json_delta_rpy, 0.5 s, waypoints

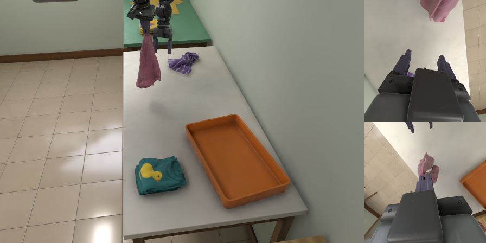R 353 -68 411, 9 24 -97, 90 -44 -3, 3. L 435 92 227, -11 -31 -95, -89 45 -5, 70. Base. Camera 310 -1389 933, 12 77 -63, 99 -16 0

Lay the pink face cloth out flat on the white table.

{"right": {"position": {"x": 0.2, "y": -0.2, "z": -0.2}, "rotation": {"roll": -0.1, "pitch": -0.2, "yaw": 1.7}, "grip": 0.02}, "left": {"position": {"x": 6.6, "y": -5.8, "z": 4.5}, "rotation": {"roll": -1.2, "pitch": -0.2, "yaw": -3.2}}, "base": {"forward": 0.0, "left": 0.1, "turn_left": 0.0}}
